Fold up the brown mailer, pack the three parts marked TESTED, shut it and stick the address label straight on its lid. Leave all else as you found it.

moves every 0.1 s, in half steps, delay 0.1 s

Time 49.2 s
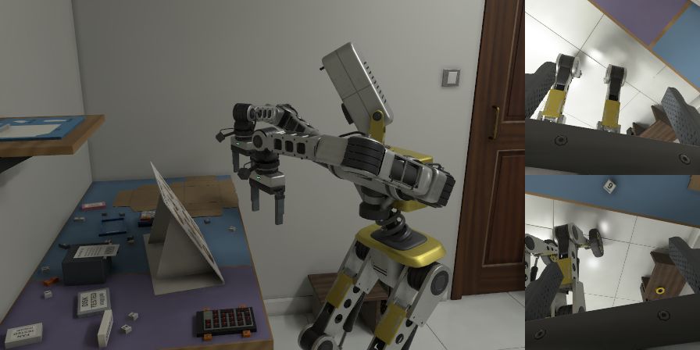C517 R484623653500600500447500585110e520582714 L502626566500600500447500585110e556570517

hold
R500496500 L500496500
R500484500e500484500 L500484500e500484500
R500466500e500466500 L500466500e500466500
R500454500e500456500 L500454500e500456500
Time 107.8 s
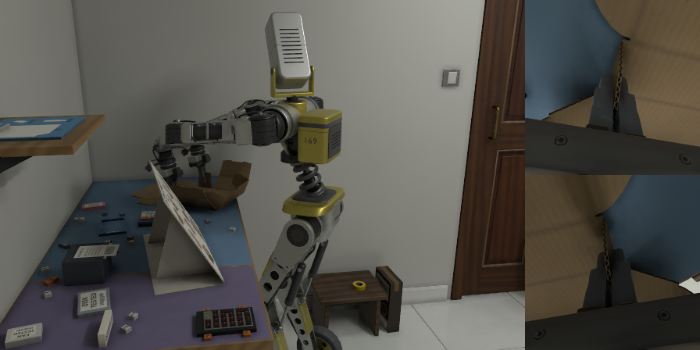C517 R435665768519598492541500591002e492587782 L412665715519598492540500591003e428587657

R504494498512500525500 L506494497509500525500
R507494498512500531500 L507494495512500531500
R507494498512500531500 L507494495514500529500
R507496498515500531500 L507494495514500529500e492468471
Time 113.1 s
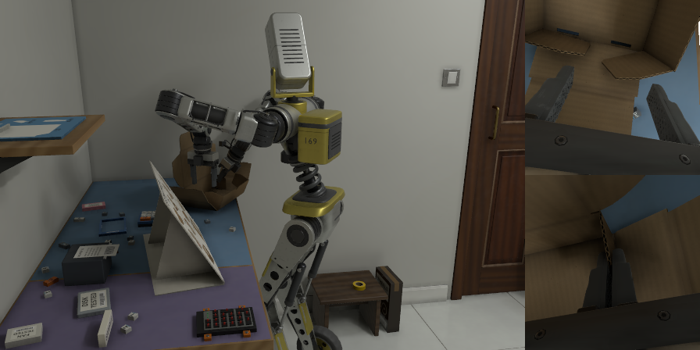C517 R451661761448582523541500591002e514578800 L443645698500600500591500459077e427558635

L500512500
L500532503
L497540509
L491532513
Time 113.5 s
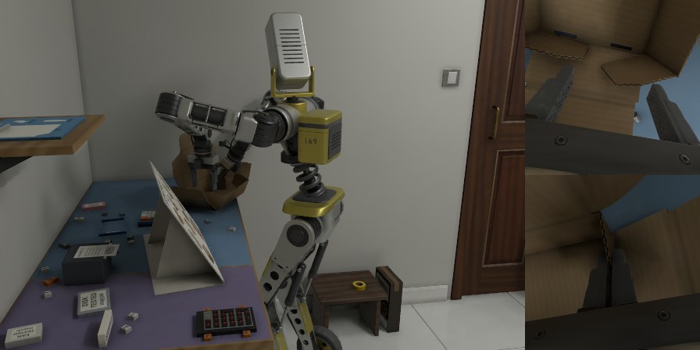C517 R451661761448582523541500591002e514578800 L443649698500600500591500459077e427560636

L485522519
L484520520
L484524520
L482526519
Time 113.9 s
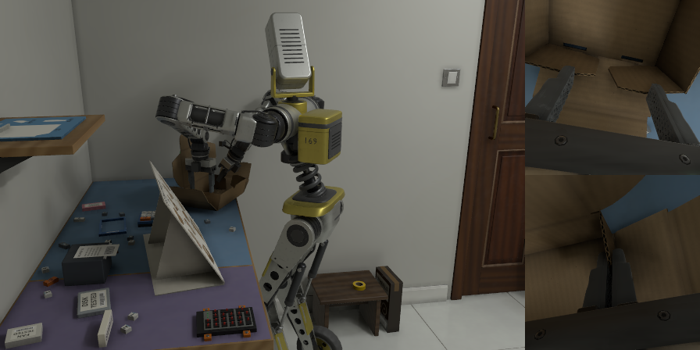C517 R451661761448582523541500591002e514578800 L439653704500600500591500459075e426564641

L491526513500500500495
L499522504
R499506501500500497524 L500522500
R499504501
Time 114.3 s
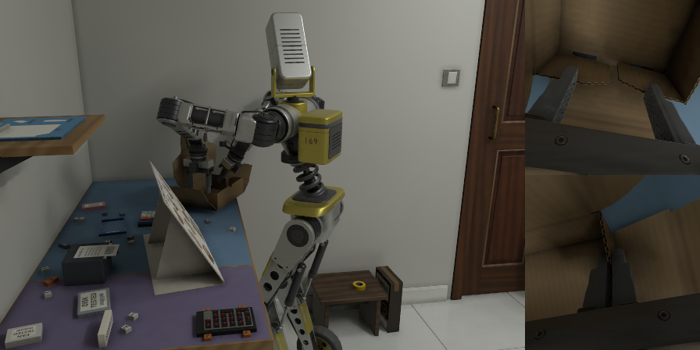C517 R452661761448582523541500591002e514579800 L437654705499600500591501459069e426565643

hold
hold
R507486498
R522462494
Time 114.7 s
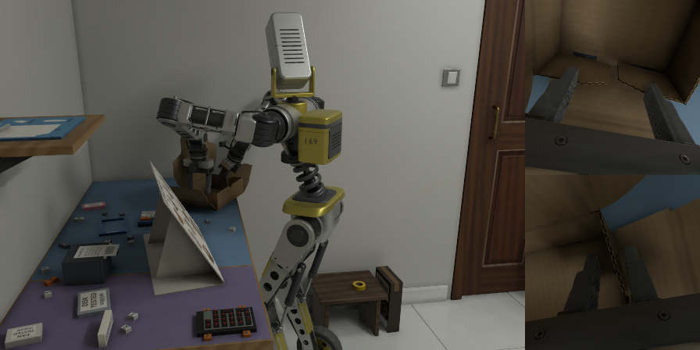C517 R452660760449583523541500591026e514578800 L437654705499600500591501459069e426565643

R532440492498500496504
R537424496495500490500e537442513
R526424513491500478500e546442512
R505432532484500461500e546466512
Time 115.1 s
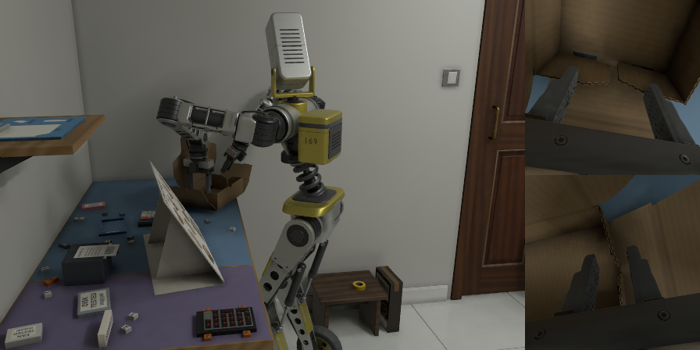C517 R459647759453586521540500591030e519571802 L437654705499600500591501459069e426565643

R496442551480500457500e540488513 Le500504506
R507456572479500464500e547500514
R522476594482500472500e563502517
R535498603488498486500e579514518
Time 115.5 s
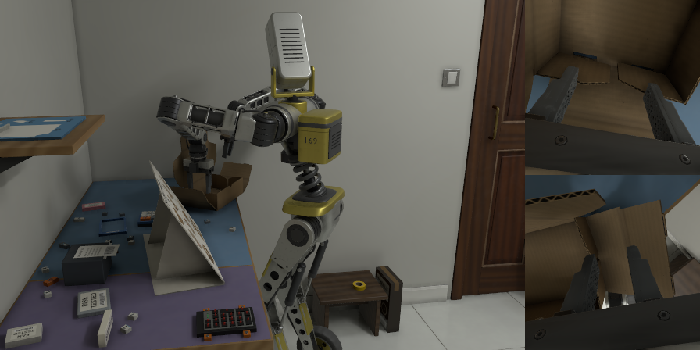C517 R461635773479597508541501591030e530566806 L437654705499600500591501459069e426564643

R541512600494498497500e580518514
R536514582497498500500e568516509
R525516559499498501500
R511534529497500500500
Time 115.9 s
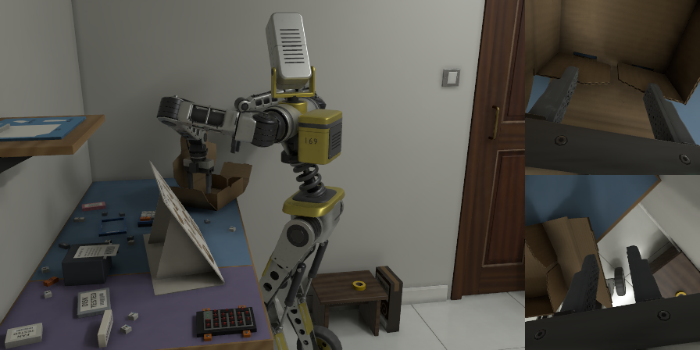C517 R470637794482598502539505592030e549570809 L437654705499600500591501459069e426564643

R500550508496500502500
R497554500
R497546500497500500500
R497526500497500500500
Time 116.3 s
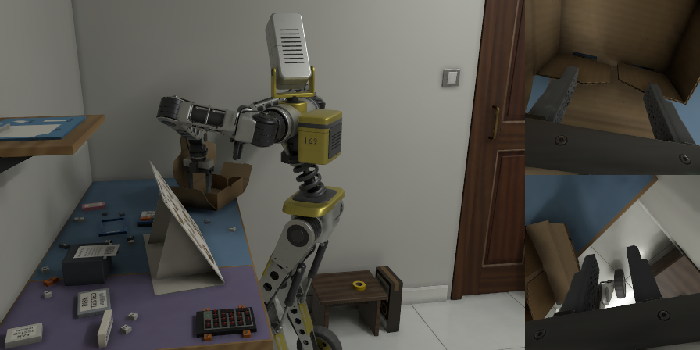C517 R470648795481598500539508592030e548574809 L437654705499600500591501459069e426564643

hold
hold
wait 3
R497502503
hold
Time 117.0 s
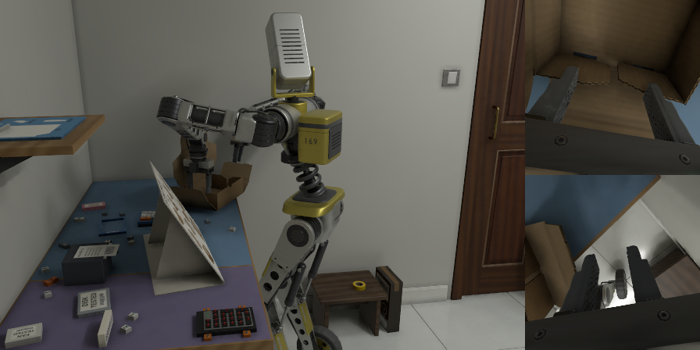C517 R470649794481598499539509592030e548574809 L437654705499600500591501459069e426564643

R497502500
hold
hold
R483506474483496509524
R468512446464492515527
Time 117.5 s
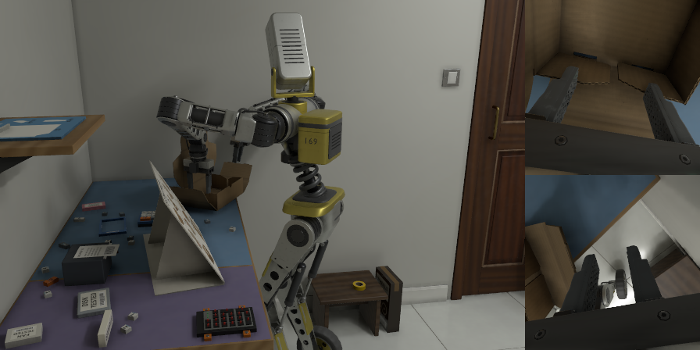C517 R469649794480598497539511592030e548575809 L437654705499600500591501459069e426564643

R464510433454490520500
R461506428448490523500
R461506428448490523500e494528500
R460514425450490522500e480534498
